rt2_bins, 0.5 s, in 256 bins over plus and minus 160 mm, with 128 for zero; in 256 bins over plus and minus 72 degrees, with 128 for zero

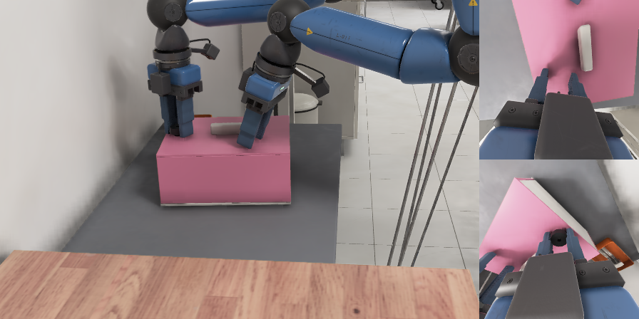R 542 33 956, 0 -1 -100, 86 -51 0, 29. L 397 72 958, 34 -8 -94, -24 -97 0, 41. Base. Camera 210 1200 1372, 17 -91 -37, -99 -17 -4

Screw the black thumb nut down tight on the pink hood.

0 128 128 128 129 128 33 255 128 128 128 128 128 128 145 128 128 128
